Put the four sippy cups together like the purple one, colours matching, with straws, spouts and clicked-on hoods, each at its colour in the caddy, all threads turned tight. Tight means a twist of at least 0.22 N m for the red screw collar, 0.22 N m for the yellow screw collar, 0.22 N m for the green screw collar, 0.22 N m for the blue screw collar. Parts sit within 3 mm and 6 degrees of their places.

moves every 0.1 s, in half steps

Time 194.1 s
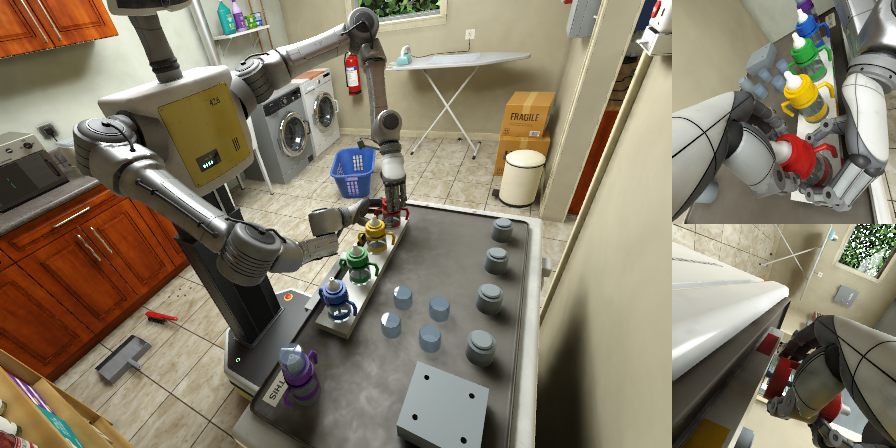C537 R519653450594529484517500599050t513517634i525584635m507584636r489584631e439597361 L521637448501600499508501600045t513481634i526420635m507420635r488425631e513528538

Rt503534491 L498496499502616501500t502474494
Rt503534491 L497498501502616501500t502474494e527528430
Rt503534491 L500498500502616501500t502474494e527538427
Rt503534491 L499498502504616500500t502474494e525536414
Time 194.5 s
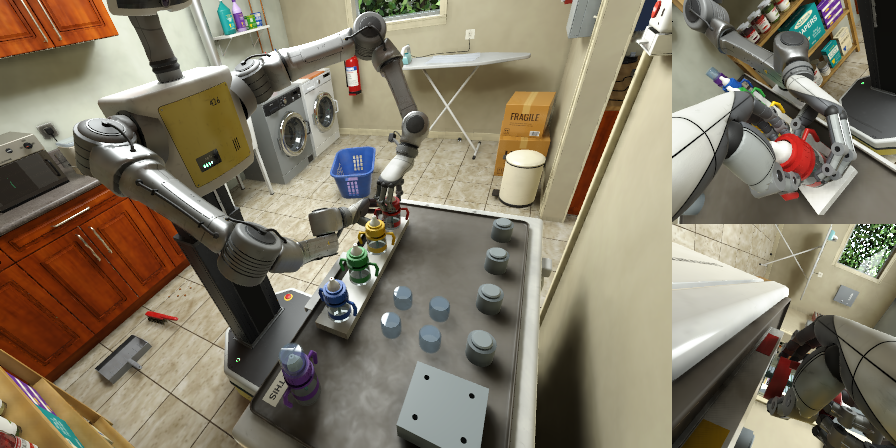C537 R519653450594529484517500599050t513517634i525584635m507584636r489584631e439597361 L521637449500600499580501560045t513481634i526419635m507420635r488425631e517531525

Rt503534491 L498498499504616498500t502474494
Rt503534491 L499498497504616498500t502474494
Rt503534491 L499498497504616498500t502475494
Rt503534491r500496500 L499498497504616498500t501475494
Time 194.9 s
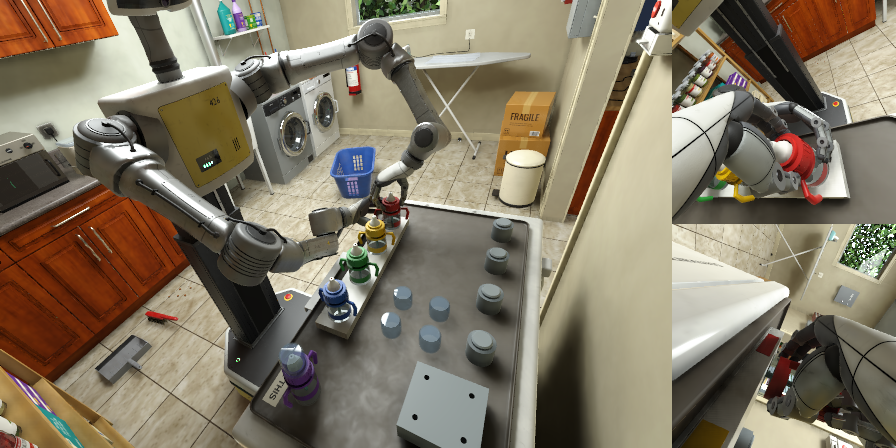C537 R519653450594529484517500599050t513517634i525584635m507584636r489584631e439597361 L521637449499600499598500480045t513481634i526419635m506420635r488425631e520535505

Rt503534491 L499498497502616497500t501475494
Rt503534491 L499498497502616497500t501475494
Rt503533491r500495499 L499498497500616496500t501475494
Rt503533491 L499498497500616496500t501474494e484468427
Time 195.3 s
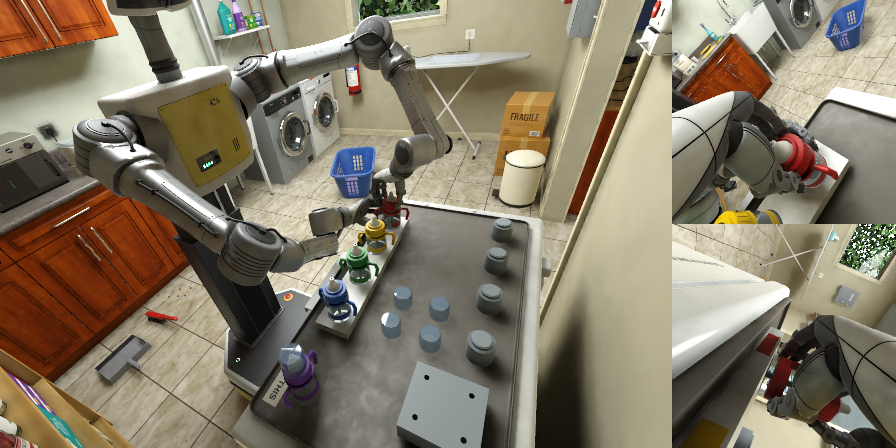C537 R519653450594529484517500599050t513517634i525584635m507584636r489584631e440597362 L521637449499600500551500414045t513481634i526419635m506420635r488425631e519532488

Rt503533491 L499498497500612496500t501483497i499511498m500505499
Rt503534491i498481496 L498498496500600496500t500496500i500502500m500501500e490478470
Rt503534491 L498498496499578497500t500501500i500499500m500499500
Rt503534491 L499498497500544500500r500499500
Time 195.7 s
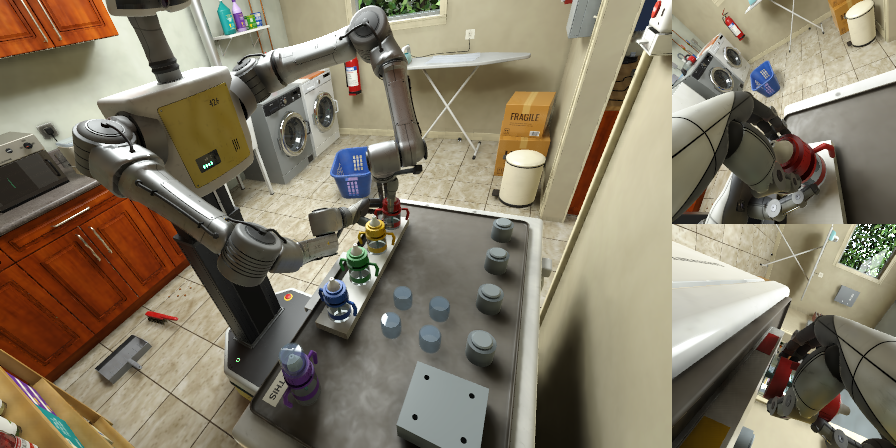C537 R519653450594530484517500599050t513517634i525584635m507584636r489584631e440597361 L521637449500600500489500401048t513483634i526418635m506419635r488425631e517526481

Rt503534491 Li500499500m500499500r500498500
Rt503534491 Lt500500499i500499500m500499500r500498500
Rt503534491 L497498498t500503500i500496500m500496500r500496500
Rt503534491 Lt499507500i500492500m500492500r500490500
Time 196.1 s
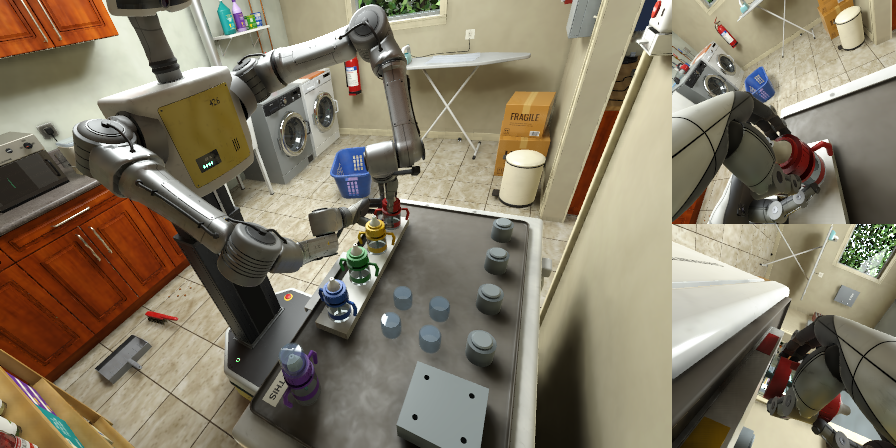C537 R519653450594530484517500599050t513517634i525584635m507584636r489584631e439597361 L521637449500600500486500401053t513485634i526415635m506415635r488421631e517526481

Rt503535491 Lt499508500i499491500m500489500r500485500
Rt503535491 Lt499505500i499495500m500493500
Rt503534491 Lt500501500m500498500
Rt503534491 L497498501501486498500
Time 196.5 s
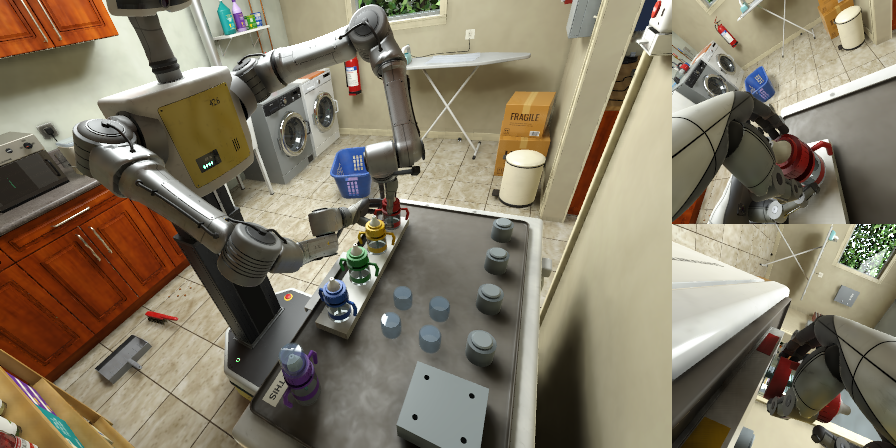C537 R519653450594530484517500599050t513517634i525584635m507584636r489584631e439597361 L521637449500600500487500401067t512491634i525408635m506407635r488408631e517526481

Rt503534491 L497498501501456498500
Rt503535491 L497498501498426499500
Rt503535491 L498498499497404501500
Rt503535491 L497500501497394501500
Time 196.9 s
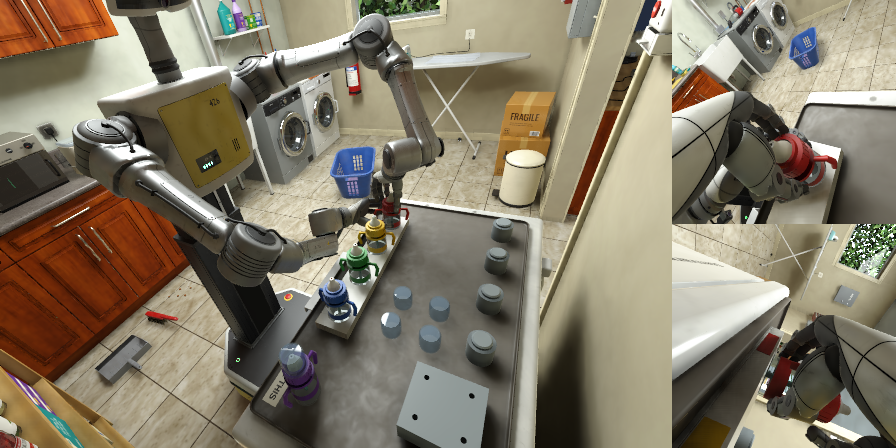C537 R519653450594530484517500599050t513517634i525584635m507584636r489584631e439597361 L521637448501600500543500410066t512490634i525408635m506408635r488408631e518531485

Rt503534491 L497500501500390500500
Rt503534491 L499498502500388500500
Rt503534491 L499498502497388501500e508526571
Rt503535491 L499498502497390501500
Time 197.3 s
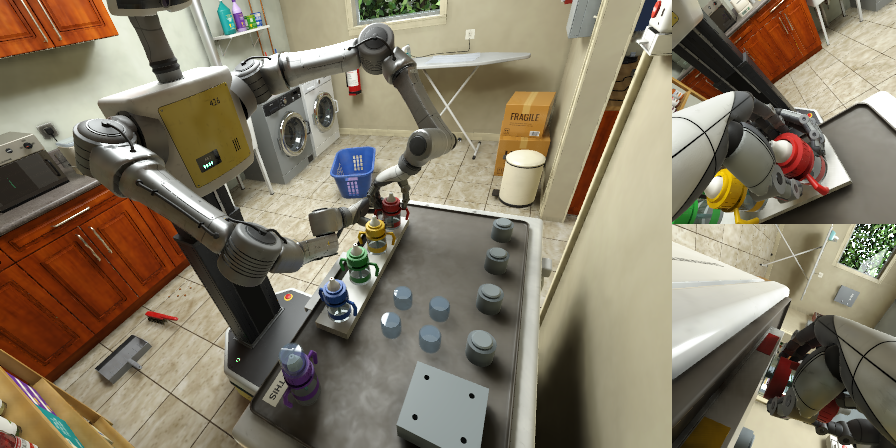C537 R519653450594530484517500599050t513517634i525584635m507584636r489584631e439597361 L521637449501600501595499468066t512490634i525408635m506408635r488408631e521537498

Rt503535491 L497498501497390501500
Rt503535491 L497498501498388499500
Rt503534491 L497496501498388499500
Rt503534491 L497496501497388501500e481492599
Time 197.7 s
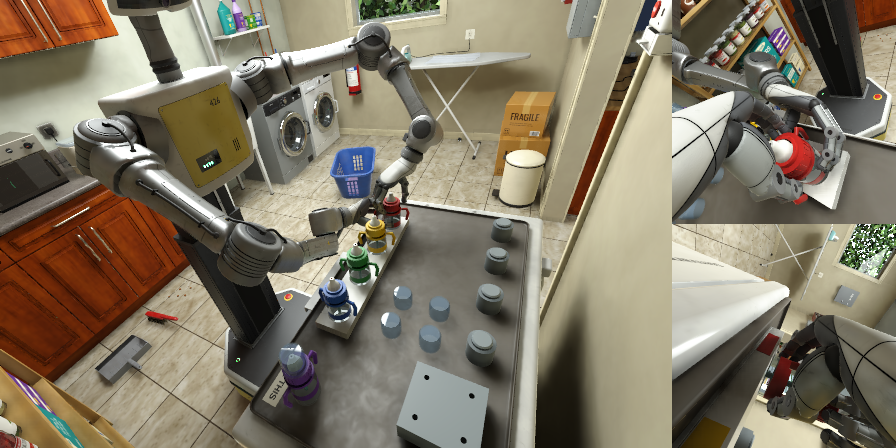C537 R519653450594530484517500599050t513517634i525584635m507584636r489584631e439597361 L521637448501600502589499546066t512490634i525408635m506408635r488408631e520538518

Rt503534491 L497498501496388500500
Rt504535491 L497498501497390498500
Rt504535491 L497496501497390498500
Rt504535491 L497496501498388499500
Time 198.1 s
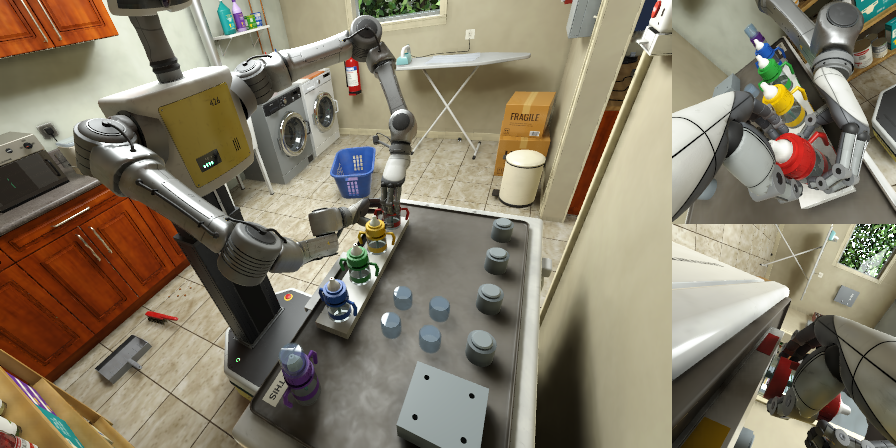C537 R519653450594530484517500599050t513517634i525584635m507584636r489584631e439597361 L522637449500600501528499596066t512490634i525408635m506408635r488408631e515534535

Rt503534491 L496496500497388501500
Rt503534491 L495496497497388498500
Rt503534491 L495496497497388498500e505476473
Rt504535491 L496496500499390497500e508522491
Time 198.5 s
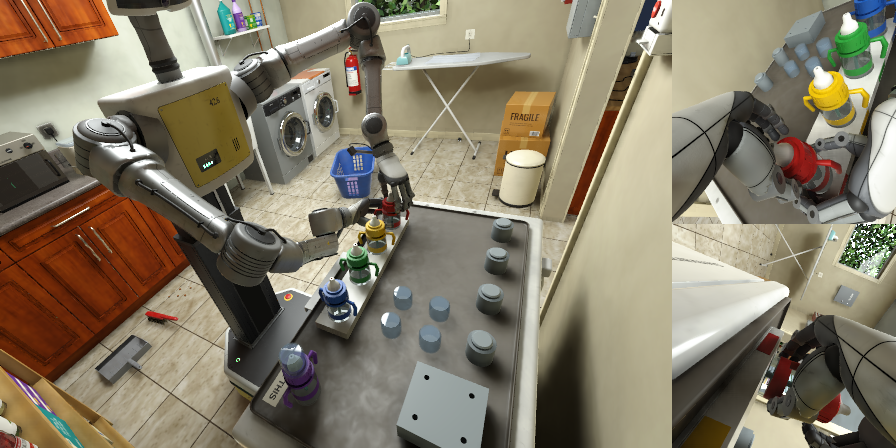C537 R519653450594530484517500599050t513517634i525584635m507584636r489584631e439597361 L522637448499600499449501586066t512490634i525408635m506408635r488408631e514525533

Rt504535491 L494500506501390498500e513562498
Rt504535491 L493502507501396498500t501496500i500503500m500503500r500503500e518574483
Rt504534491 L493500503501408498500t501493500i500507500m500507500r500507500e521558459
Rt504534491 L494498501504432498500t502490500i500510500m500509500r500510500
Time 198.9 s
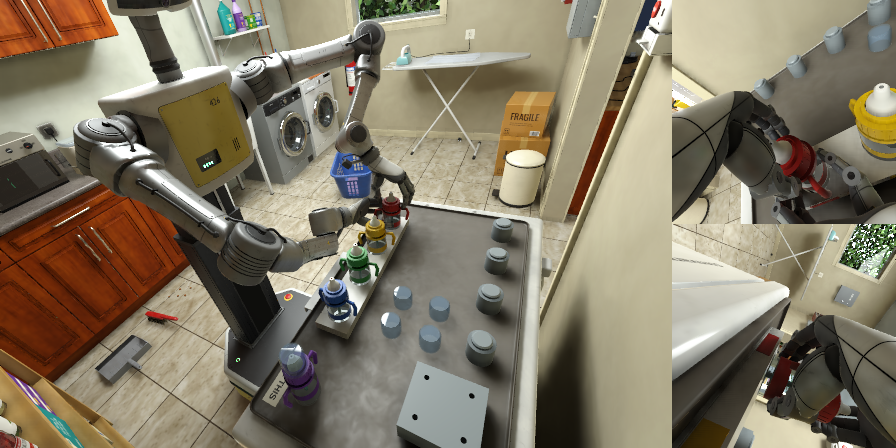C537 R519653450594530484517500599050t513517634i525584635m507584636r489584631e439597361 L522637449499600499405500532056t513486634i525413635m506413635r488413631e516537531

Rt504534491 L494498499504466498500t502490500i500511500m500510500r500510500
Rt504535491 Lt500499500i501500500m500499500r500504500
Rt504535491 Lt500493499i500502499m500499499
Rt504535491 Lt501482497i499507499m500502499
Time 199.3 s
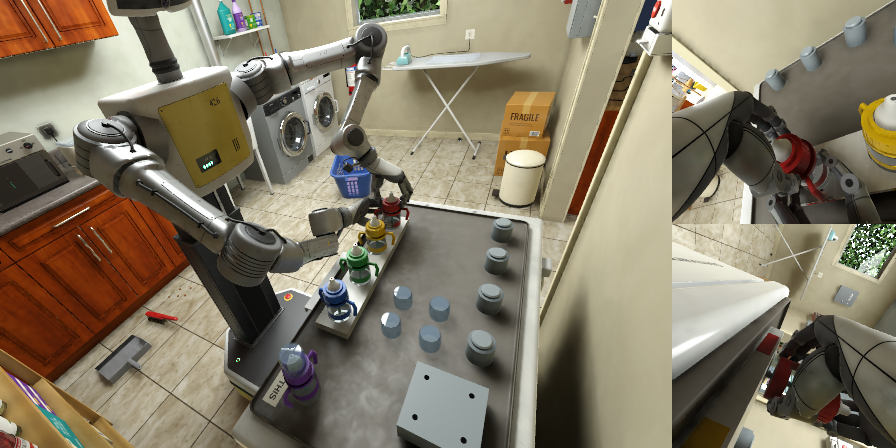C537 R519653450594530484517500599050t513517634i525584635m507584636r489584631e439597361 L521637449500600500403500524049t513482634i525417635m506416635r488419631e518538527

Rt504534491 Lt502476495i499512498m500506499
Rt504534491 Lt501478495i499513498m500505499
Rt504535491 Lt502476494i499517497m500509498r500503500
Rt504535491 L498496499498514499500t501476495i498517497r500504500
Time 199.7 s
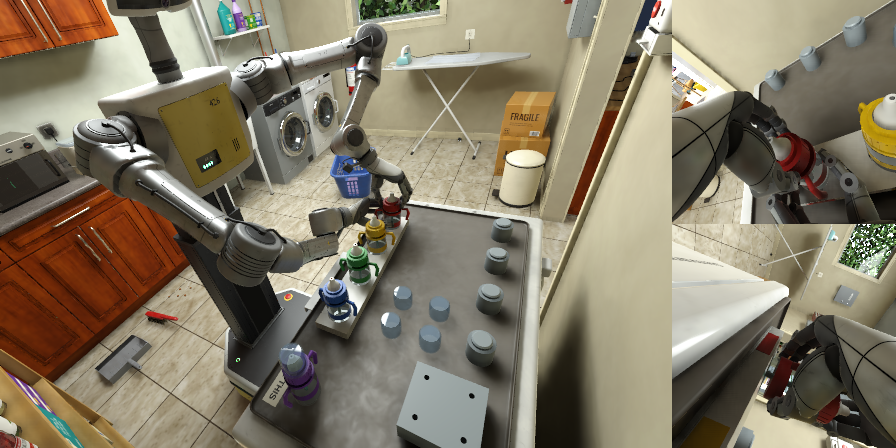C537 R519653450594530484517500599050t513517634i525584635m507584636r489584631e439597361 L521637449500600500403500525046t514480634i526417635m506417635r488420631e518538526

Rt504535491 L498496499500544500500t501476495
Rt504535491 L498498499500574500500t501475494e481478554
Rt504535491 L498498499500596500500t501475494
Rt504535491 L498498499500610500500t501475494e477472549
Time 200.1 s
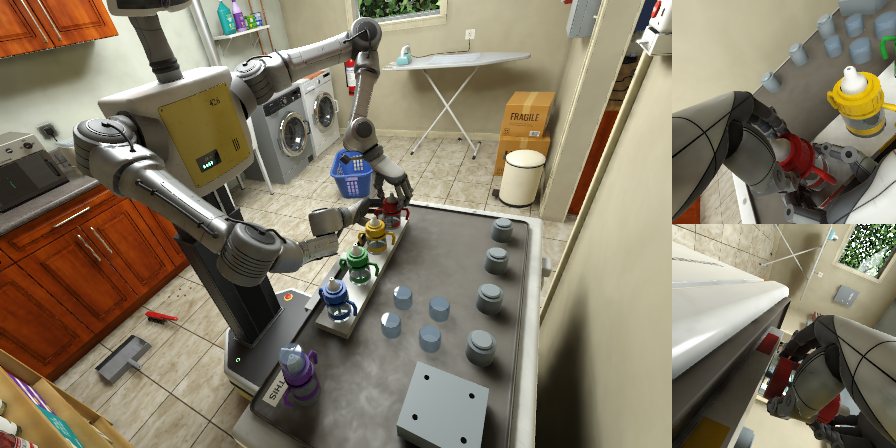C537 R519653450594530484517500599050t513517634i525584635m507584636r489584631e439597361 L521637449500600501431500573046t514480634i525418635m506418635r488423631e514535536

Rt504535491 L498498499500616500500t501475494
Rt504535491 L498498499499616502500t501475494
Rt504535491 L498498499499614502500t501475494
Rt504535491 L498498499500614500500t501475494e518480445
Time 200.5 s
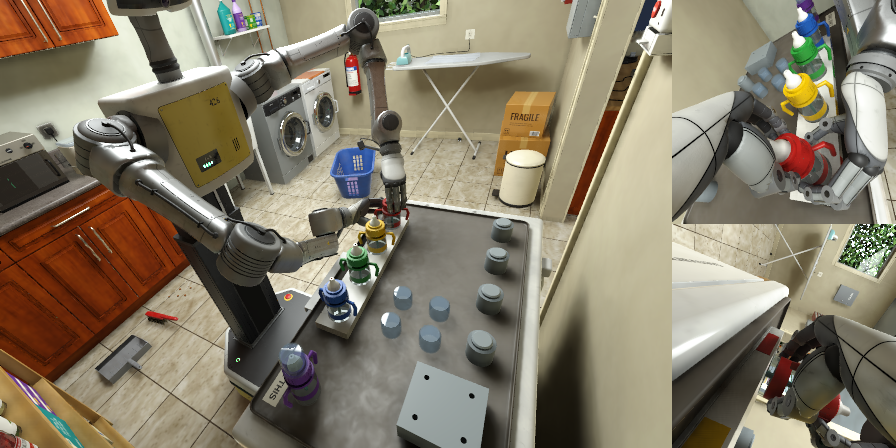C537 R519653450594530484517500598050t513517634i525584635m507584636r489584631e439597361 L521637449501600500507500600046t514480634i525418635m506418635r488423631e513529537

Rt504535491 L497496498500614500500t501475494e523500437
Rt504535491r500496500 L498496499502614501500t501475494e526528436
Rt504535491i499480496 L497498501504614500500t501475494
Rt504535491 L497498501504614500500t501475494e525528410
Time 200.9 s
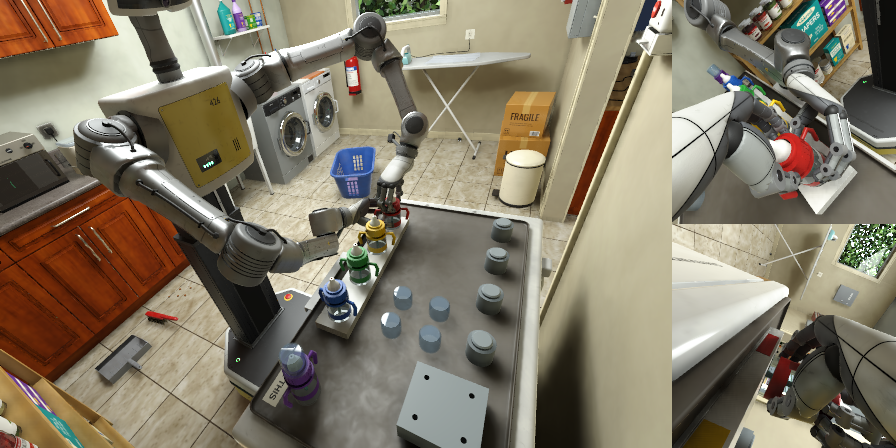C537 R519653450594530484517499599050t513517634i525584635m506584636r489584631e439597361 L521637449501600499578500562046t514480634i525418635m506418635r488423631e517532525

Rt504535490 L498496499504614500500t501475494e522532403
Rt503535491 L499498497504614498500t501475494
Rt503535491m500489497 L499498497504614498500t501475494
Rt503535491 L499496497504614498500t501475494
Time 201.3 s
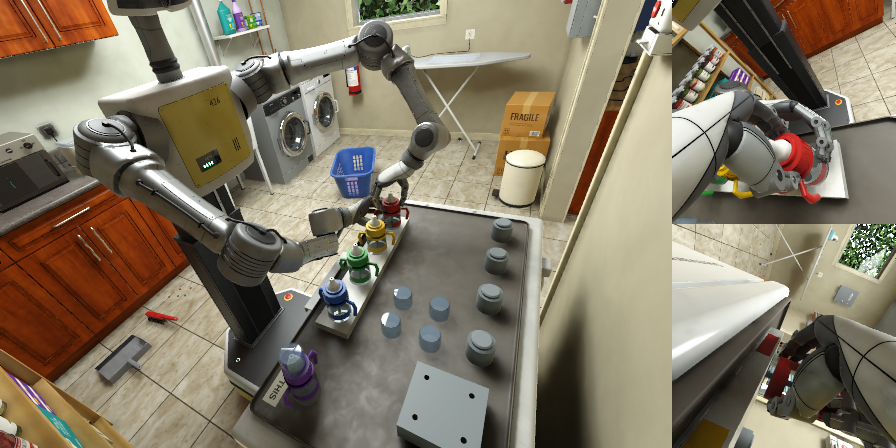C537 R519653450594529484517500599050t513517634i525584635m507584636r489584631e439597361 L521638449500600499599500485046t514480634i525417635m506418635r488423631e521536506

Rt503535491 L497498498504614498500t500475494
Rt503535491 L498496499502608497500t500475494e492480410
Rt503535491 L498496499502596497500t500475494
Rt504535490 L498496499502572497500t500475494
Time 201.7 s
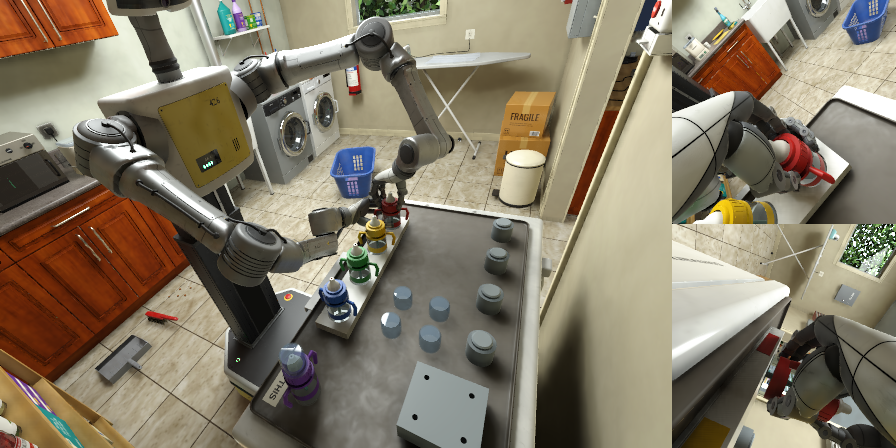C537 R519653449594529483518500598050t513518634i525584636m507584636r489584631e439597361 L521638449500600500564500423046t514480634i524418635m506417635r488423631e519533489

Rt504537490i498479495r500495499 L497496498501536498500t500475494
Rt504539489i498477495m500488497r500494499 Lt500476494i500515497m501509498
Rt504540488i498476495m500487497 Lt500476494
Rt504540488 Lt500476494
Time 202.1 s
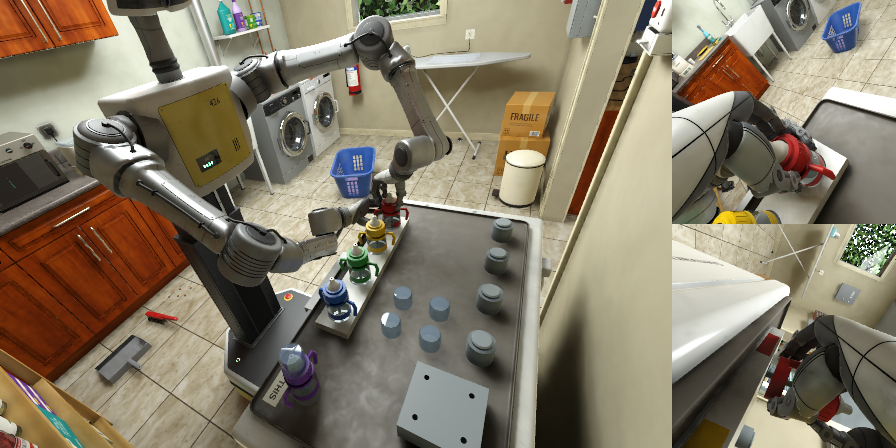C537 R519653450594529482519500598050t513518634i524584636m507584636r489584631e439598362 L521638449500600500558500419046t514480634i525418635m505417635r488423631e519532487

Rt502523496i499486498m500493499r500497500 Lt499486498i499508499m501505499
Rt500502500i500499500m500499500r500499500 L497494498t500499500i499501500m500501500
R498500499t500499500i500501500m500501500r500501500 Lt500501500i500499500m500499500r500499500
R498500499
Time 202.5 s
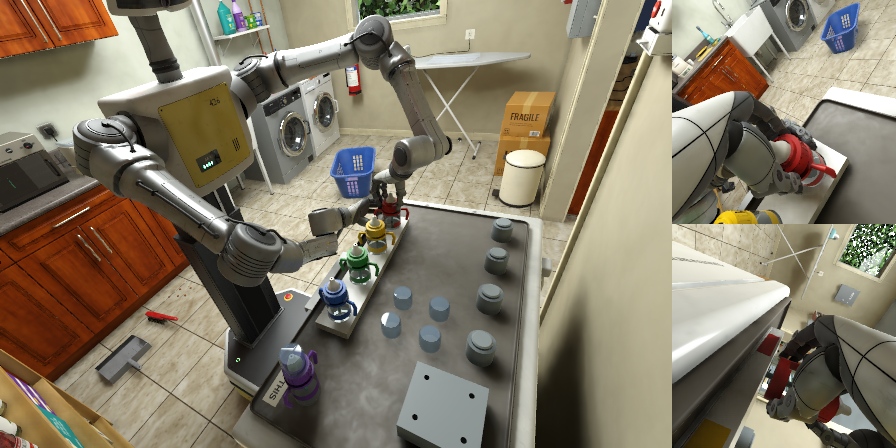C537 R519653450594529483518500598054t513515634i524586636m507585636r489585632e439597362 L521637449500600500557500418049t513482634i525416635m505416635r488422631e519532487

Rt500501500i500501500m500501500r500501500 Lt500500499i500499500m500499500r500498500
Rt500500499i500501500m500501500r500501500 Lt500501500m500499500r500498500
Rt500497500i500505500m500504500r500505500 Lt499504500i499496500m500496500r500495500
Rt499492500i500507500m500507500r500508500 Lt499508500i500491500m500492500r500489500
Rt498491500i500509499m500509499r500510500 Lt499508500r500488500
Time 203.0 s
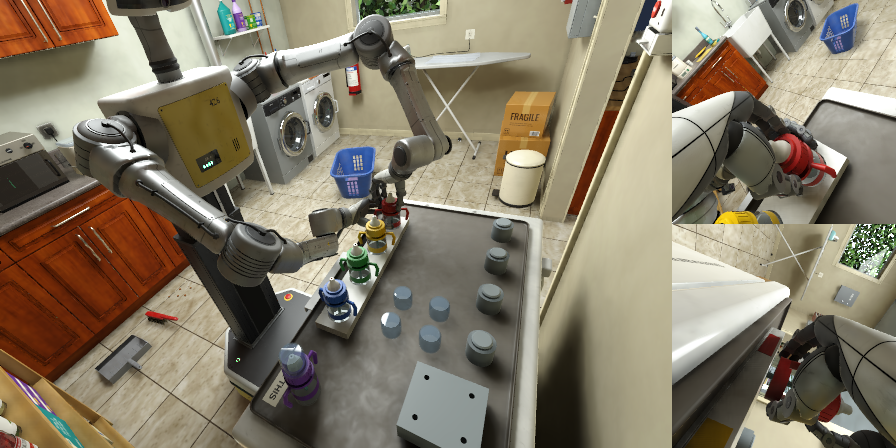C537 R519654450594530484517500599062t512512634i524591636m507590636r489590632e439597361 L521637449500600500557500418058t513486634i524411635m506411635r488416632e519531487

Rt499492500i501509499m500509499r500509500 Lt499505500i500496500m501496500
R490496501i501505500m500505500r500505500 Lm501499500
R475496503i500501500m500502500 Li500501500
R455498505i500499500
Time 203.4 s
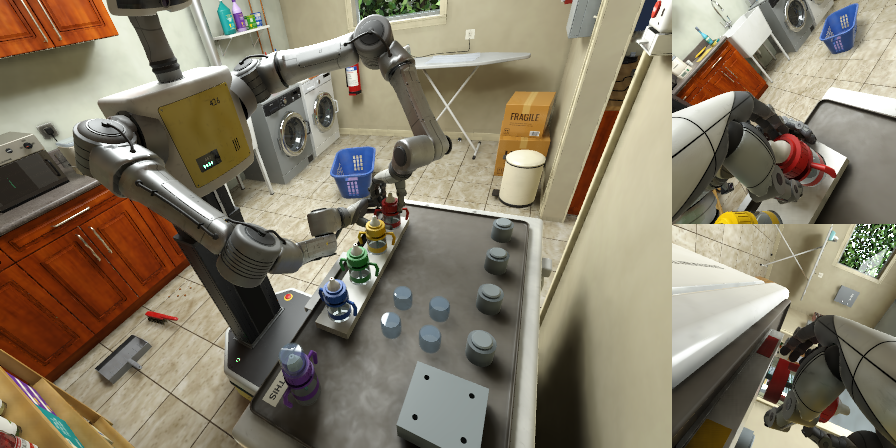C537 R517653450594530484517500599078t511504634i525598635m507598635r488598632e439598361 L521637449500600500557500418067t512491634i524407635m506408635r488408631e519531487

R436498508e486510489
R427496511t500501500e485512491
R425496510e483516489
R434498508e482518491
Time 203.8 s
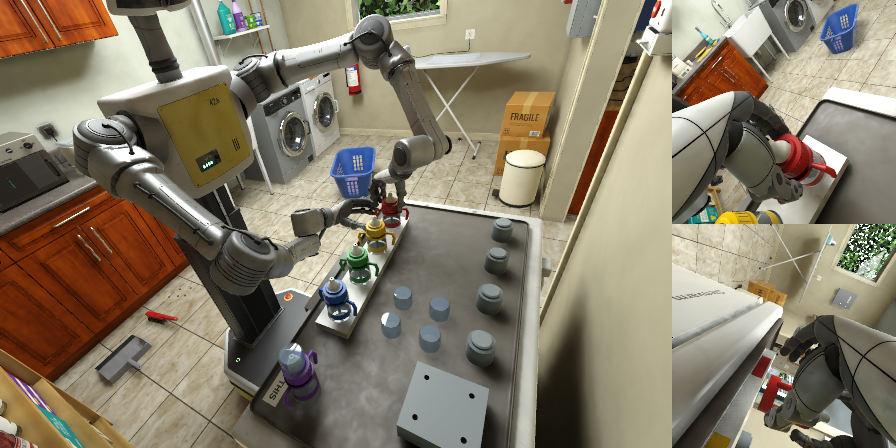C537 R505653452594530484517500599078t511504634i525597635m507598635r488598632e435600358 L521637449500600500557500418067t512491634i525408635m506408635r488408631e519531487

R446500507e487514494
R466486505 L498486499
R482458503 L497462501
R494428501e517462484 L497438493
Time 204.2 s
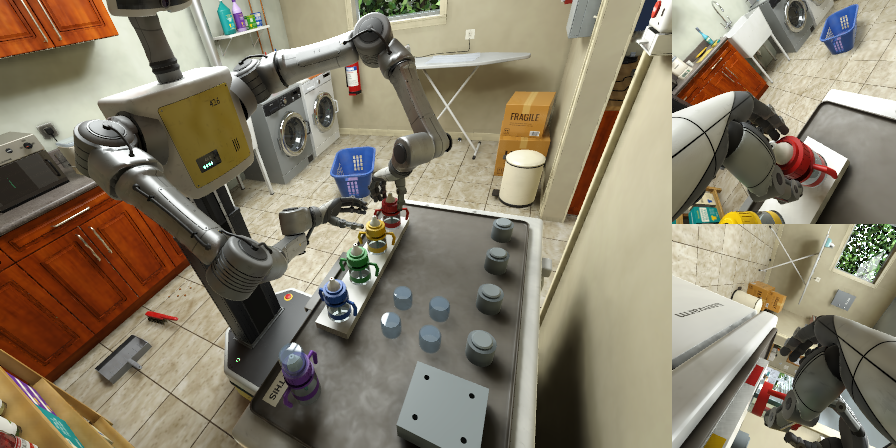C537 R496651453594530484517500599077t511504634i525597635m507598635r488598632e434601357 L521635449500600500557500418067t512491634i525408635m506408635r488408631e519529488

R497402501e527446484 L494420482
R498392487503504502500e521442473 L493430458500490500500
R499400464510512506500e507450462 L494466426500466500500
R500420436519522512500e485466448 L493498401500438500500
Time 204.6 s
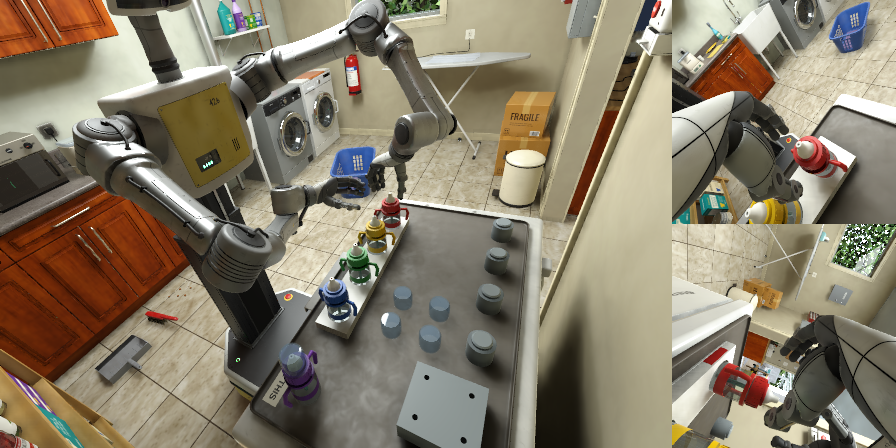C537 R496629450593533481521497598077t511504634i525597635m507598635r488598632e438590351 L521621440501600500565499424067t512491634i525408635m506408635r488407631e517524485

R499446410525532516500e463484439 L492506391500414500500
R499468396529536518500t501504500i500496500m500497500r500497500e445496433 L492504391498400499500t501497500i500503500m500503500r500503500
R500480390531538519500t501506500i500494500m500495500r500496500e438498433 L493500394498394499500t500495500i500502500m500501500
R499484388531538519500i500494500m500495500r500496500e435496434 L493502394498392499500t500499500i500501500r500501500
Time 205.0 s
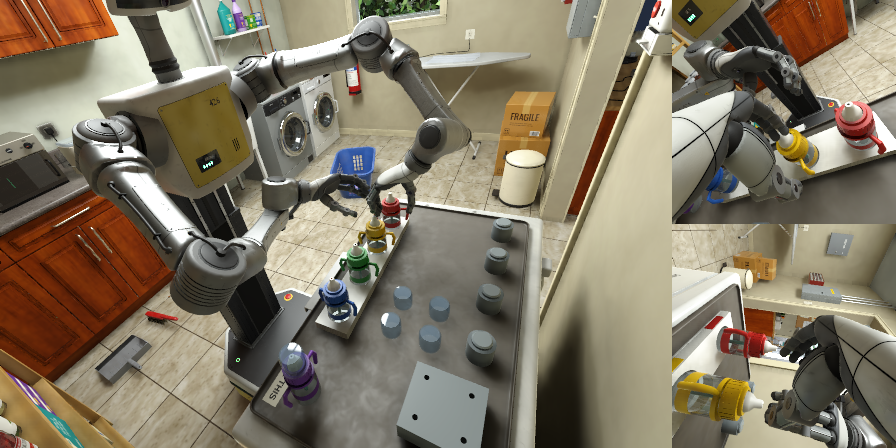C537 R496622429581550469544483588071t512508634i525594635m507595635r489596632e428587338 L520622418501600501598499482062t512488634i525410635m506409635r488410631e517532479

R499486388531538519500t501505500i500495500m500495500r500496500e435490438 L493510397497392498500t500498500i500501500m500501500r500501500
R501486388531538519500t500503500i500498500m500499500r500495500e437482442 L493522397496394500500t500500501m500502500
R504486387530538521500t500509500i500495500m500498500e438476445 L495534402496394500500t500499500
R502486386530538521500t500500501i500499500m500499500r500499500e438470448 L494544404496392500500
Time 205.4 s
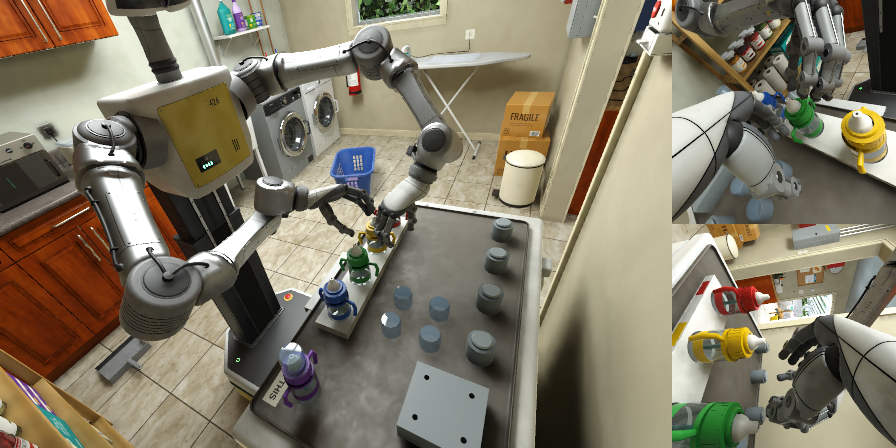C537 R495620404562569463569473567060t513514634i525589635m507591635r489590632e414584325 L519627396500600502583499555060t512487634i525411635m506410635r488410631e518537478

R502486386530538521500t500499500m500498500r500499500e441464451 L495546405497392498500
R500486387531538519500e443458455 L493554413497394498500
R501486385531538519500i500501500 L493568428497394498500
R502484383530538521500 L495574447495394497500
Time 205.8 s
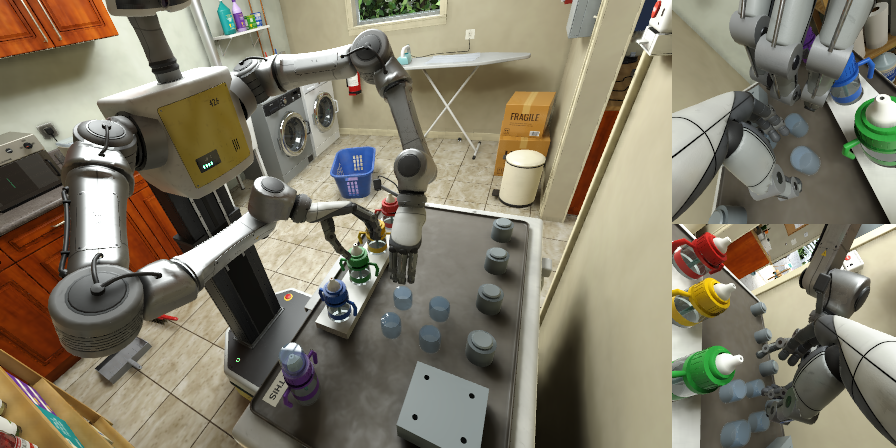C537 R495618380541585467588473539060t512513634i525589635m507590635r489590632e401575315 L518639378499600502521498598060t512487634i525411635m506411635r488410631e516538471

R503486384530538521500 L496566469498394496500
R503486384530538521500e456444473 L496548488498394496500e455474409
R502486386530536521500e461440476 L499522497498392496500e459478423
R502486386530536521500e467444482 L500506507499400494500e472502450
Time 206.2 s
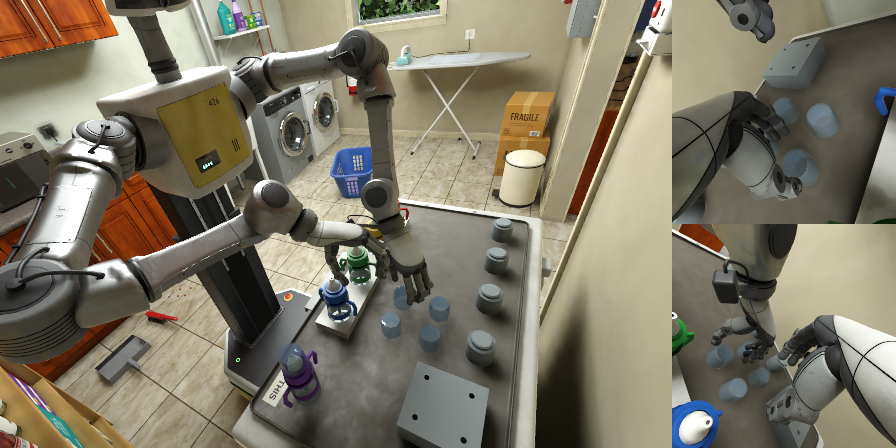C537 R495617355519596479598483509060t512513634i525589635m507589635r489590632e391564309 L517648372499600500447500585060t512487634i525411635m506411635r488410631e508533455

R503486384530538521500e473448486 L500502512500416496500e488526474
R504488394526536519500e482456491 L498504511502442497500e497538489
R502490417523530516500e493468496 L499504509501472498500
R500494446517520511500e497480498 L499500506501492498500
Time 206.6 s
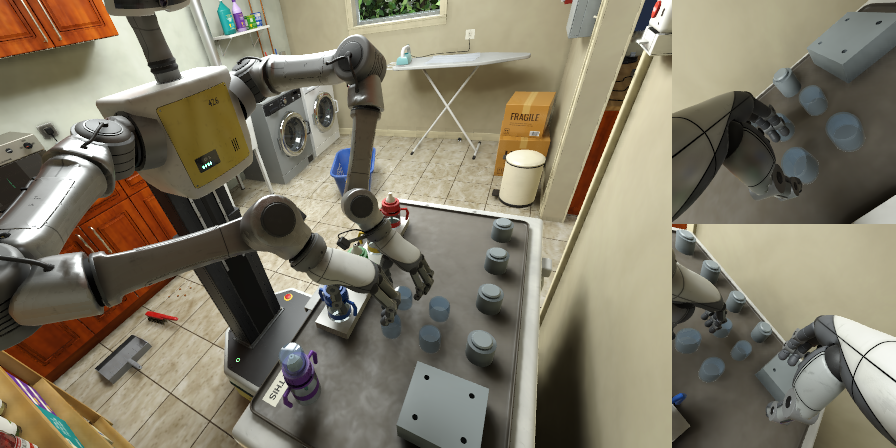C537 R495615334502600497598497482060t512513634i525589635m507589635r489590632e386554306 L518649373500600500416500555060t512487634i525411635m506411635r488411631e507537453

R499494476
hold
hold
hold
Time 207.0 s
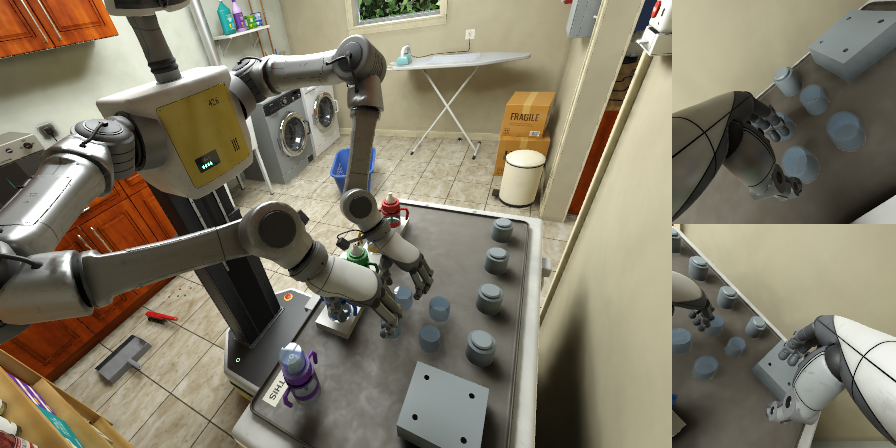C537 R494614330500600501598500478060t512513634i525589635m507589635r489590632e385552306 L518649373501600500416500554060t512487634i525411635m506411635r488411631e507537452

hold
hold
R500500504 L502500504
R500500507
L501498506
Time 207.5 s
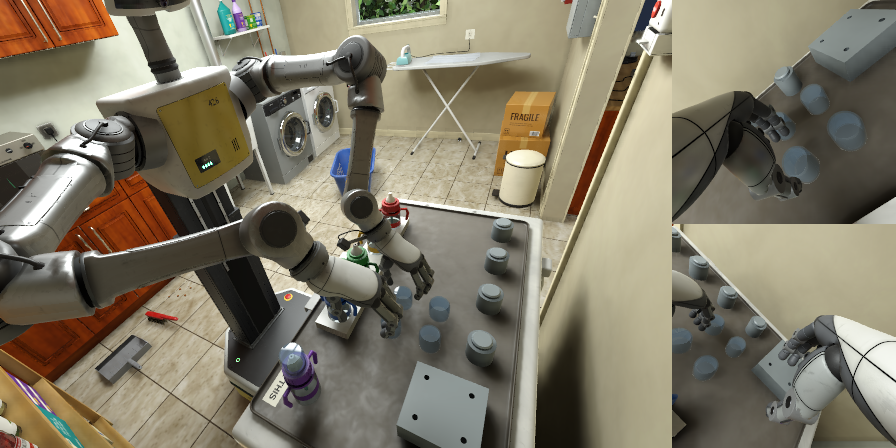C537 R495615331500600500598500478060t512513634i525589635m507589635r489590632e385553306 L518649374501600500416500554060t512487634i525411635m506411635r488411631e507537452

hold
hold
L496510502e506528506
L495522504e510546514
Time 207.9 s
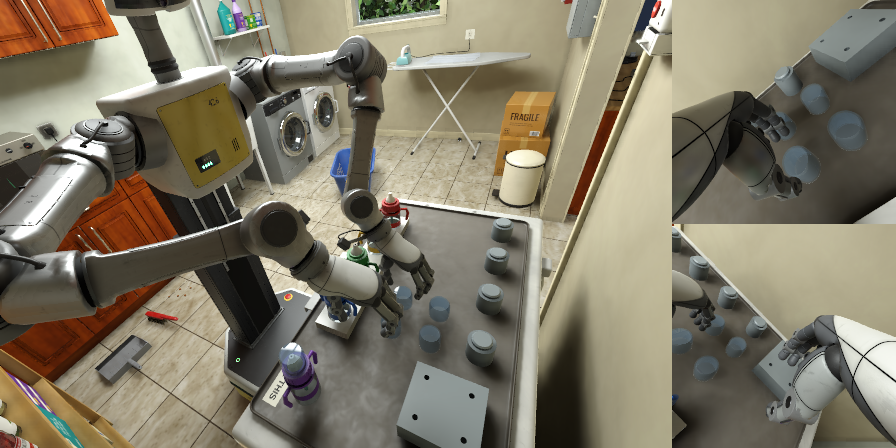C537 R495615331500600500598500478060t512513634i525589635m507589635r489590632e386553306 L518650374501600500416500554060t512487634i525411635m506411635r488410631e507539453

L497530505499500502500
L500528504t500498500i500502500m500502500r500502500
R499496502 L499520502t501495500i500505500m500505500r500505500
L499510502t501492500i500508500m500508500r500508500
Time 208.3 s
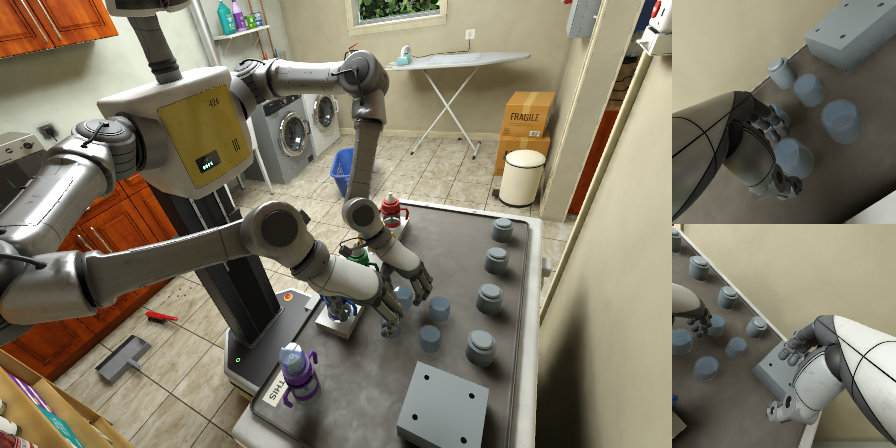C537 R495615331500600500598500478060t512513634i525589635m507589635r489590632e386553306 L518655374500600500416500554058t513486634i524412635m506412635r488412631e509546455

Lt502490500i500510500m500510500r500510500
Lt502490500i500511500m500511500r500511500
Lt500499500i500501500m500505500r500505500
Lt500492499i500504499m500501499r500503500
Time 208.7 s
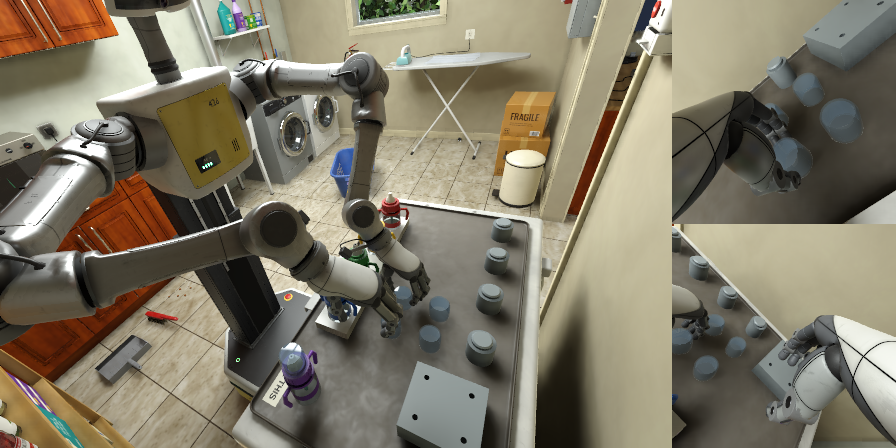C537 R495615331500600500598500478060t512513634i525589635m507589635r489590632e385553306 L518656374500600500416500554042t514480634i525421636m506422636r488425632e509547455

Lt502473493i499513496m500505497
R501500506500502500500 L498494503t505458485i498523493m500510496
R507516516500506500500 L498470503t505456483i498526492m500513496
R512534531499512502500 L500442504t505457483i497529492m499516496
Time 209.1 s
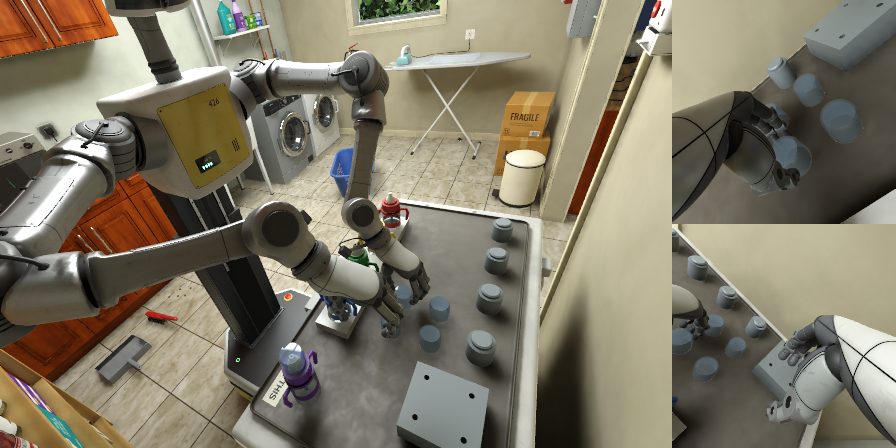C537 R496616332500600500597500476061t512513634i525589635m507589635r489590632e387554307 L517654374500600500416500554039t514476634i526420635m507421635r488426632e509545455

R519556545499516502500 L501414510500506500500t505458483i497529491m499516495r500502500e503428511
R526570556498520499500 L499402521500512500500t505458483e504412524
R529578560498522499500 L500410549500518500500t504462485i497526492m500515495
R529578563498524499500 L501430581500522500500t505458483i496529491m500516495
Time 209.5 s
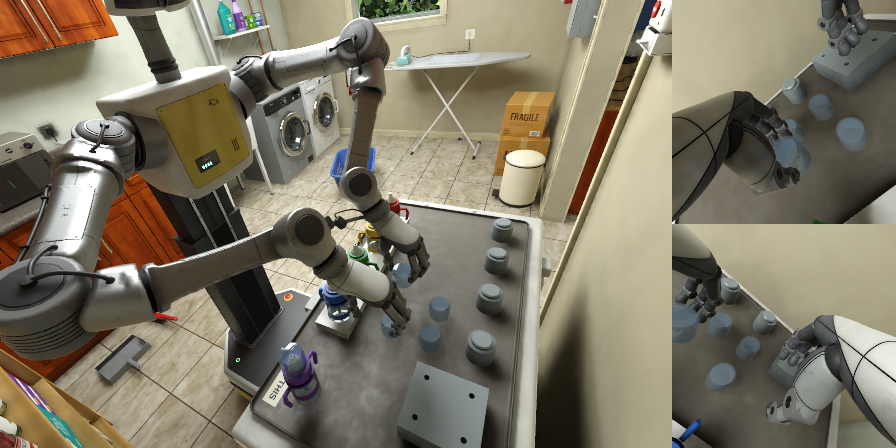C537 R501630342500600500593500463061t512513634i525589635m507589635r489590632e397567311 L518636378501600500420501560038t514475634i526421636m506421635r488427631e511528462

R529576563498524499500e561572545 L503442601502524501500t505458483e526444603
R529574560500522500500 L503448605502524501500t505458483
R523560547498518499500 L500452606501524503500t505458483e521472626
R514544535498514499500 L500458606501524503500t504458483
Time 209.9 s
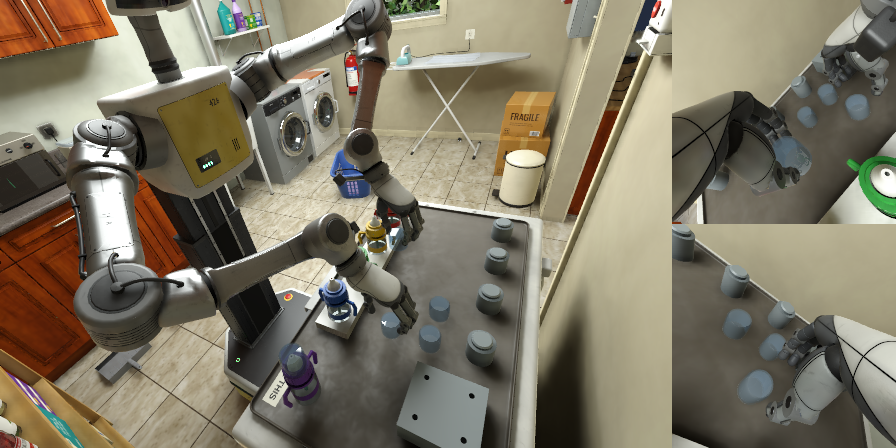C537 R507646353499600500586501449061t512513634i525589635m507589635r489590632e408581321 L518625399501600499432501573038t514475634i525420636m506421635r488427631e516519487

R507522519 L501468612502524501500t504458483e507494636
L500478613502526501500t504458483e498500640
R497498501 L502482614502526501500t504458483e488506641
L502484614502524501500t504458483e478504634
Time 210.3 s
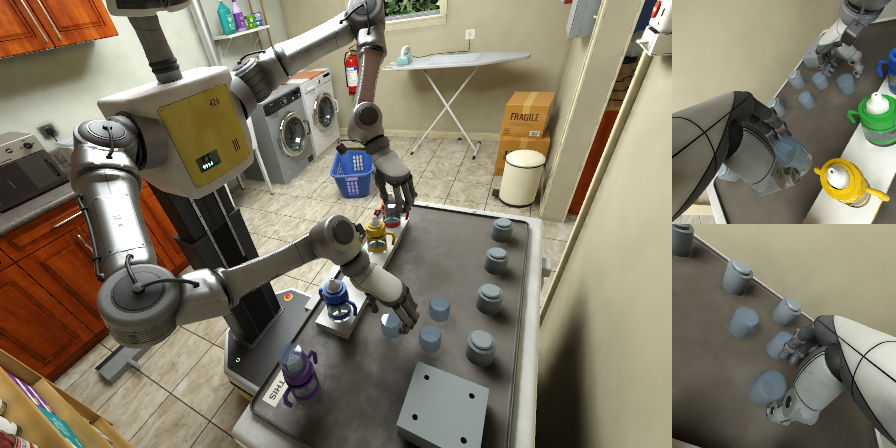C537 R508649356500600500584500446061t512513634i525589635m507589635r489590632e410584323 L519619422500600500446500584038t514475634i525420636m506421635r488427631e516518517

L502486614500524500500t504458483
L501492612500524500500t504458483e459496618
L501494593502520501500t504458483e461494589
L500498568501516503500t504458483e469494561
